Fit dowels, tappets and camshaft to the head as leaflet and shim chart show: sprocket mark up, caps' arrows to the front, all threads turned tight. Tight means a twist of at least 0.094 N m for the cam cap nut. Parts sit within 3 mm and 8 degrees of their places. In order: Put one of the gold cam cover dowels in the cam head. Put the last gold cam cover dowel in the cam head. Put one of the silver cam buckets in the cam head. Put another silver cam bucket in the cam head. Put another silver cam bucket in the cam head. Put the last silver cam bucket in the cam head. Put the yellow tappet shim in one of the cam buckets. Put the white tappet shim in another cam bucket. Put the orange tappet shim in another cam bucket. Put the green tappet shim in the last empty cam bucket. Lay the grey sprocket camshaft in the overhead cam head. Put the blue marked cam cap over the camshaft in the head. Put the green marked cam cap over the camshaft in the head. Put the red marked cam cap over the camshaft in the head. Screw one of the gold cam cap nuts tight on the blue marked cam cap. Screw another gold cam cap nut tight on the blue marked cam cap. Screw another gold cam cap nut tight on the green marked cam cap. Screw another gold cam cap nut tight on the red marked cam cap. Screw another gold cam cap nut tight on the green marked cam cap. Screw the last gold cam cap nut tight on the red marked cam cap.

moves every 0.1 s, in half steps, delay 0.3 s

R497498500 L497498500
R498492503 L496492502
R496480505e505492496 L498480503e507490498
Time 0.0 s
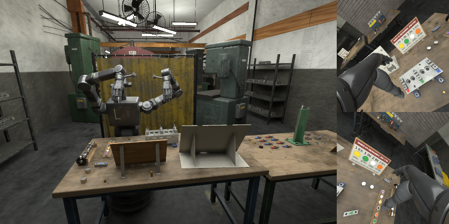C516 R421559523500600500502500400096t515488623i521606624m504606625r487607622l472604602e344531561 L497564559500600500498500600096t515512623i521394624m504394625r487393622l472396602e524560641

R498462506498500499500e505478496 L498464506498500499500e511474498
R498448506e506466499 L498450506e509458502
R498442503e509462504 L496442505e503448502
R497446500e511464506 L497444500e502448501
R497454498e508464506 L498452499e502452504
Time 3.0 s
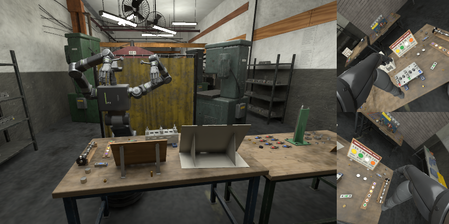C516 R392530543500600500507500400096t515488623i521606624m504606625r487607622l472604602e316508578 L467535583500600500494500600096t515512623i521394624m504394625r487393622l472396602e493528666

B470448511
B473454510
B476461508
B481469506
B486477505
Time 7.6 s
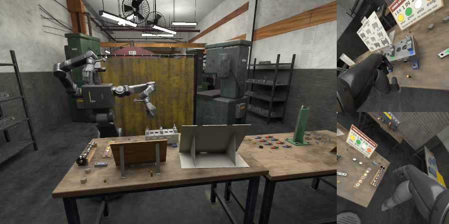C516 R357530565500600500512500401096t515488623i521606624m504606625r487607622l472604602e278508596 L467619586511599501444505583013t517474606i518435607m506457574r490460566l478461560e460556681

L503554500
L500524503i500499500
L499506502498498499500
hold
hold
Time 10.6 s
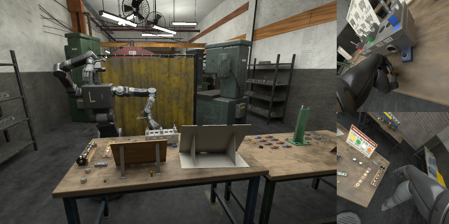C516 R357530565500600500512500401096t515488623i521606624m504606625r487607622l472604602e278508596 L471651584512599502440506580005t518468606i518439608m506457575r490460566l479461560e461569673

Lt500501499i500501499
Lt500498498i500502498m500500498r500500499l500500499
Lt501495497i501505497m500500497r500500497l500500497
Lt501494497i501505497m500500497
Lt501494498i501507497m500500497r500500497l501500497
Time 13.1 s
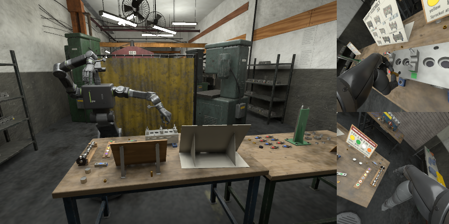C516 R357530564500600500512500401096t515488623i521606624m504606625r487607622l472604602e278508596 L501620565510599503428505569001t518466606i519444608m506455563r490458556l478459551e459576658

L499500502500500497500
hold
hold
hold
hold
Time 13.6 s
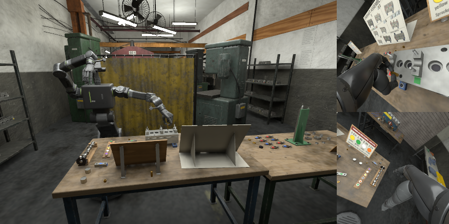C516 R357530564500600500512500401096t515488623i521606624m504606625r487607622l472604602e278508596 L503622565512599503427506568001t518466606i519444608m506455563r490458556l478459551e459577657

L499498502
L499502502
L497506500
L497508500
L496510502
L498510503
L499508502
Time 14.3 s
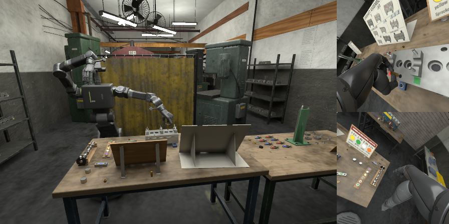C516 R357530564500600500512500401096t515488623i521606624m504606625r487607622l472604602e278508596 L503624564512599503427506568001t518466606i519444608m506455563r490458556l478459551e459578656

L499504502
L497502500
L497500500
L497500500
L498500503
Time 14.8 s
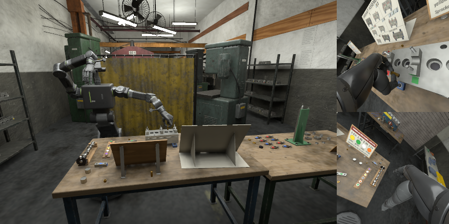C516 R357530564500600500512500401096t515488623i521606624m504606625r487607622l472604602e278508596 L503627564512599503427506568001t518466606i519444608m506455563r490458556l478459551e459578656

L498502503
hold
L497502500
L497504500
L499508502
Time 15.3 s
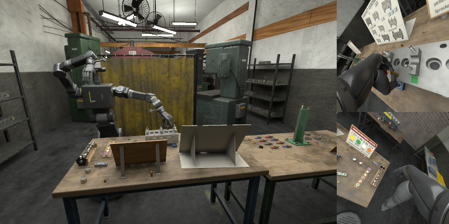C516 R357530564500600500512500401096t515488623i521606624m504606625r487607622l472604602e278508596 L503628565512599503427506568001t518466606i519444608m506455563r490458556l478459551e459579657

L499508502
L497508500
L497506500
L497504500
hold
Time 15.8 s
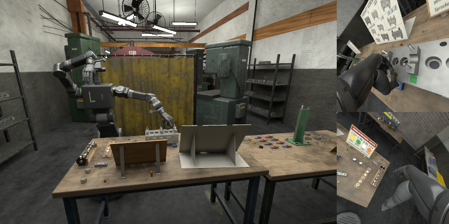C516 R357530564500600500512500401096t515488623i521606624m504606625r487607622l472604602e278508596 L503630565512599503427506568001t518466606i519444608m506455563r490458556l478459551e459579656

hold
hold
Lt501497499i501504498
Lt501500500i500501500
Lt500501500i500499500
L497494500t500502500i500498500
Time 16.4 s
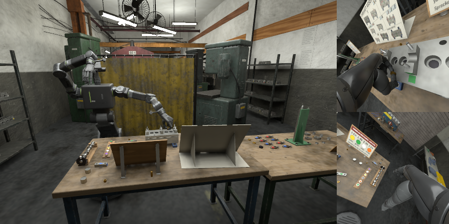C516 R357530564500600500512500401096t515488623i521606624m504606625r487607622l472604602e278508596 L503631564512599503427506568001t518466606i519444608m506455563r490458556l478459551e458580656

L499480502t500503499i500498499
L496460502t500503500i500497500
L485430504500502500500t499505501i499493500m500501504r500501504l500500502
L465408506500506500500t499503501m500501507l500501503
L433400509503512500500t500501500m500501507r501503504l501502506
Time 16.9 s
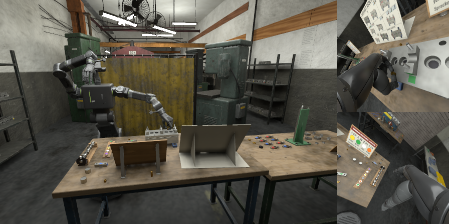C516 R357530564500600500512500401096t515488623i521606624m504606625r487607622l472604602e278508596 L502630564512599503427506568005t518468606i518442608m506455563r490458556l478459551e459579656

L402408514504520498500m500500506r500501505
L382422516504524498500m500500504l500500503
L371438518506526499500m500500503r500499503l500500502
L367454517506526502500r500500502l500500502
L364464518506526502500r500500502
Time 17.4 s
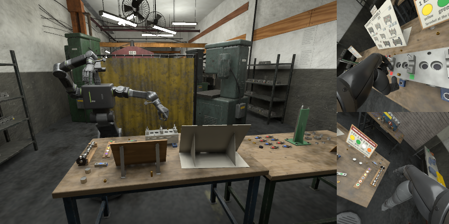C516 R357530564500600500512500401096t515488623i521606624m504606625r487607622l472604602e278508596 L487607566513599503435506576011t518472607i518435608m506457572r490461563l479461557e461572662

L361470518504526501500
L360476517504528501500e499500484
L360482517506528499500
L357486517504528501500
L357492517504528501500
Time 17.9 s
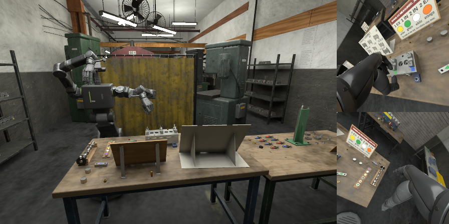C516 R357530564500600500512500401096t515488623i521606624m504606625r487607622l472604602e278508596 L457598571515599504452504588011t518472606i518434608m506457574r490460566l478460559e461570663

L358498518504528501500
L367504517503526500500
L382508514503524500500
L417512510503516500500
L450514507502510501500
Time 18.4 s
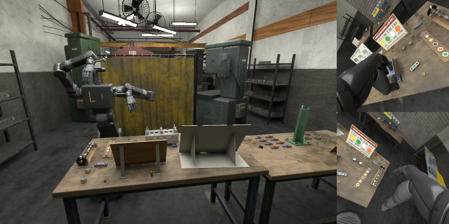C516 R357530565500600500512500401096t515488623i521606624m504606625r487607622l472604602e279508596 L419595576517599503477501597011t518472606i518434608m506457574r490460566l478460559e457576648

L476510505
L490502503
L496498502
hold
hold
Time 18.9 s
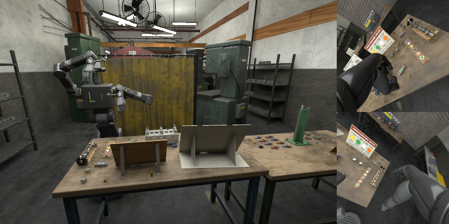C516 R357530564500600500512500401096t515488623i521606624m504606625r487607622l472604602e279508596 L404598578517598502487500599011t518472606i518434608m506457574r490460566l478460559e454579640

hold
hold
R499500502501500498500
R504502505502500494500
R510504507507498488500
R516506509510498483500e492504494
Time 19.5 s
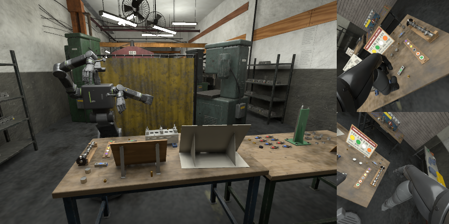C516 R357530564500600500512500401096t515488623i521606624m504606625r487607622l472604602e279508596 L403598578517599502487500599011t518472606i518434608m506457574r490460566l478460559e454579640

R520510513515498476500e488504493
R526510519520500470500e484508491
R532510524528500463500e481516486
R537504528531502458500e479518484
R538500533538504453500e474520481
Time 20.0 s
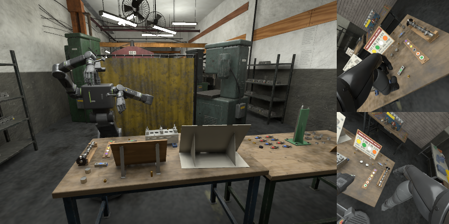C516 R362532567514599509514507401096t515488623i521606624m504606625r487607622l472604602e276510594 L403598578517599502487500599011t518472606i518434608m506457574r490460566l478460559e454579640

R538492539546506449500e472522481
R537480541554508445500e467526480
R534468541561512443500e466530479
R528454539570514440500e463530479
R520442533580518440500e460534480
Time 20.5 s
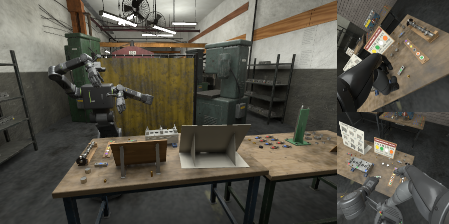C516 R372532575547582534518529406096t515488623i521606624m504606625r487607622l472604602e271514590 L403598578517599502487500599011t518472606i518434608m506457574r490460566l478460559e454579640

R510430520587520441500e457538480
R496420505596522442500e456542482
R482414487603522443500e455544483
R469414464611524443500e454546485
R453420442617524445500e451546488
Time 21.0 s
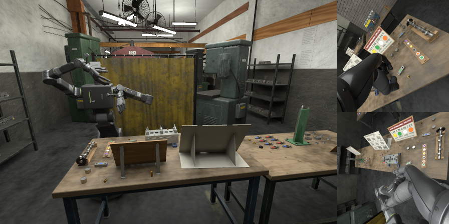C516 R381518584581516557532569435096t515488623i521606624m504606625r487607622l472604602e261522585 L403598578517599502487500599011t518472606i518434608m506457574r490460566l478460559e454579640

R440434420623522447500e449548491
R427454400624522448500
R417478385627522448500
R408508376627522448500
R401538373627522448500
